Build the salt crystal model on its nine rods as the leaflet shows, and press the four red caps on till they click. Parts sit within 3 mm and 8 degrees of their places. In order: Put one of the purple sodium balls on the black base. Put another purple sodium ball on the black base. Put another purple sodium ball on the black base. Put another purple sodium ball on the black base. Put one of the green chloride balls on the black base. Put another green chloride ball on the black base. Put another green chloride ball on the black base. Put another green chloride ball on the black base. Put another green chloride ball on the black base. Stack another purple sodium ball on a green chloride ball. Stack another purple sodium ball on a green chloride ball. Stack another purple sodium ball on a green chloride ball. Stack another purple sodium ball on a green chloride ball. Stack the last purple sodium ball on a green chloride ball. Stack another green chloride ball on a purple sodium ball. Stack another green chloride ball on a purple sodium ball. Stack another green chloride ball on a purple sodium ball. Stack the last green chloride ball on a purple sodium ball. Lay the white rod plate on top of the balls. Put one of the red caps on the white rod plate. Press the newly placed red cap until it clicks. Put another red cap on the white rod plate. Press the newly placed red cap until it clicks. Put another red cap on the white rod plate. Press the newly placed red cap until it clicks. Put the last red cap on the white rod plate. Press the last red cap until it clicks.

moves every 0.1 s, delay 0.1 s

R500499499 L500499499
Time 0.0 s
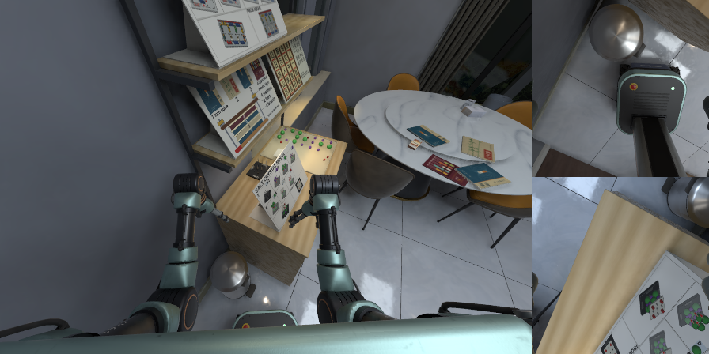C549 R543659331500600500400500496126t500425646i512574647m488574647e544624255 L441659333500600500600500504126t500575645i512426647m488426647e445624257

L500499499500486500500
L500499499500464500500
L500499499500449500500
L500499499500445500500
L500499499500459500500
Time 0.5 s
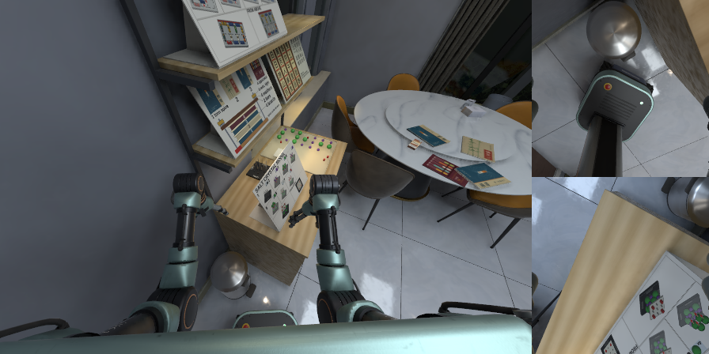C549 R543659331500600500400500496126t500425646i512574647m488574647e544624255 L441659333500600500583500556126t500575645i512426647m488426647e445624257

L500499499500481500500
hold
hold
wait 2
L500499498
L500498497
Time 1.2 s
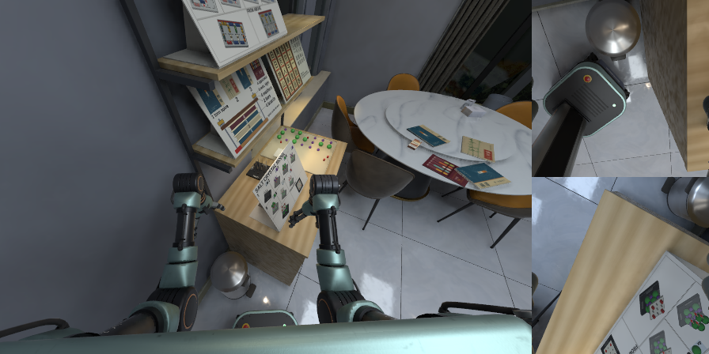C549 R543659331500600500400500496126t500425646i512574647m488574647e544624255 L441659333500600500565500576126t500575645i512426647m488426647e444624257

hold
hold
hold
B500499501
B499496504
L501499499 B498491508
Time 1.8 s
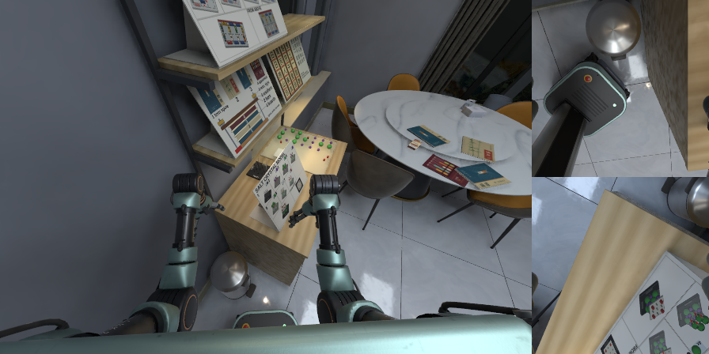C549 R543659331500600500400500496126t500425646i512574647m488574647e544624255 L441659332500600500565500576126t500575645i512426647m488426647e445624257

B497487512
B496483516
B494478520
B493474524
B493470528
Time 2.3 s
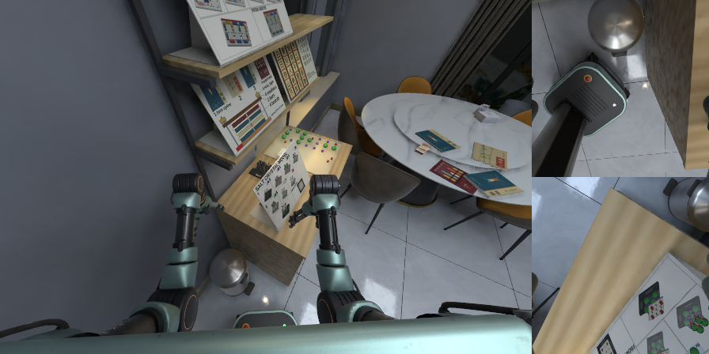C549 R543659331500600500400500496126t500425646i512574647m488574647e543624255 L442659332500600500565500576126t500575645i512426647m488426647e444624257

B493466532
B492462535
B491459539
B490455542
B489451546
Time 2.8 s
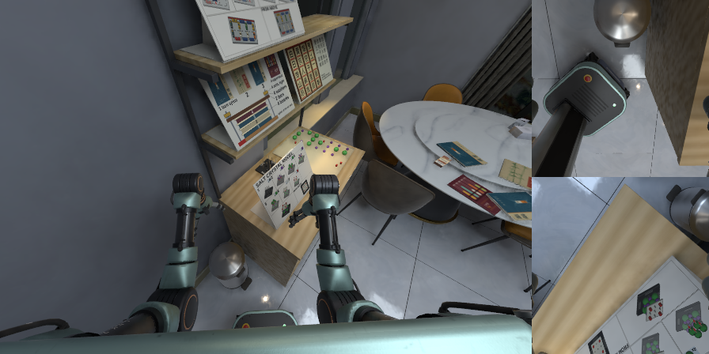C549 R543659331500600500400500496126t500425646i512574647m488574647e542624255 L442659333500600500565500576126t500575645i512426647m488426647e443624258

B489448548
B488445551
B488443553
B488439557
B487437559
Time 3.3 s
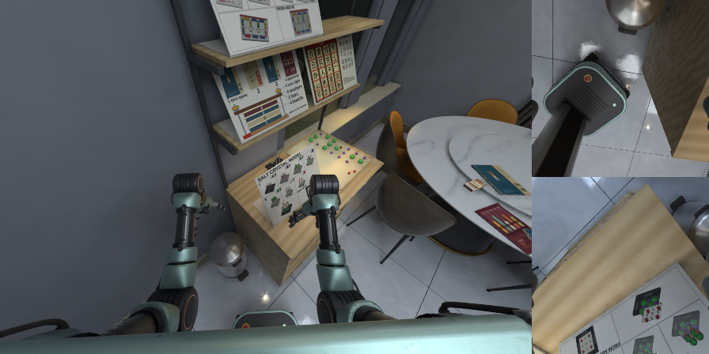C549 R543659331500600500400500496126t500425646i512574647m488574647e541624255 L442659333500600500565500576126t500575645i512426647m488426647e443624259

B486435561
B487435561
B487431564
B486430565
B486428567
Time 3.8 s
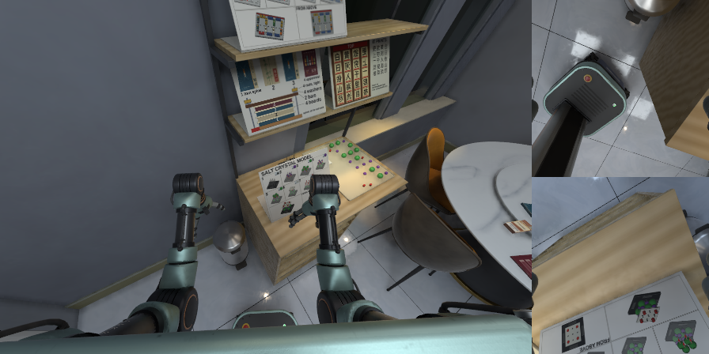C549 R543659331500600500400500496126t500425646i512574647m488574647e541624255 L442659333500600500565500576126t500575645i512426647m488426647e442624260

B486427568
B486427567
B485427568
B486427568
B486427568
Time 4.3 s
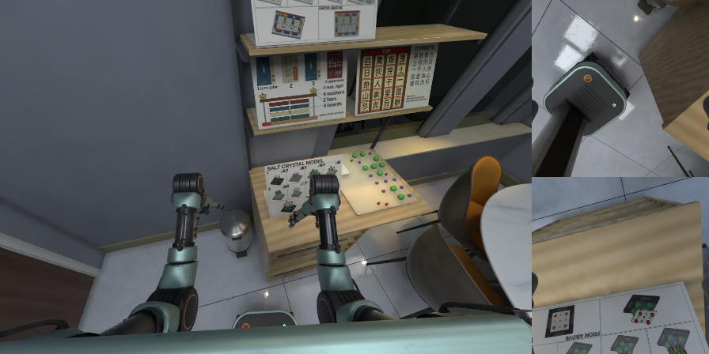C549 R543659331500600500400500496126t500425646i512574647m488574647e541624255 L441659333500600500565500576126t500575645i512426647m488426647e442624260

B486426569
B486426569
B486429566
B486430565
B486430565
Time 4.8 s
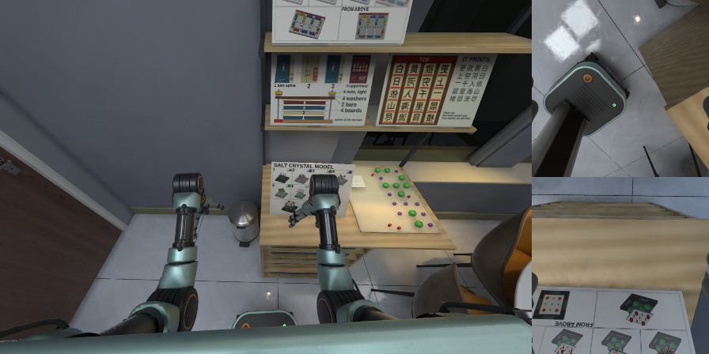C549 R542659331500600500400500496126t500425646i512574647m488574647e540624255 L441659333500600500565500576126t500575645i512426647m488426647e441624260

B487433563
B487435561
B487437559
B487438558
B488440556
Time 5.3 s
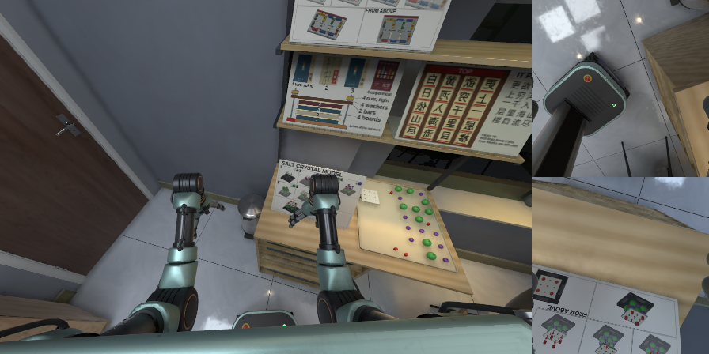C549 R543659331500600500400500496126t500425646i512574647m488574647e541624255 L441659333500600500565500576126t500575645i512426647m488426647e442624259

B488443553
B488446550
B489449547
B490452545
B491457541
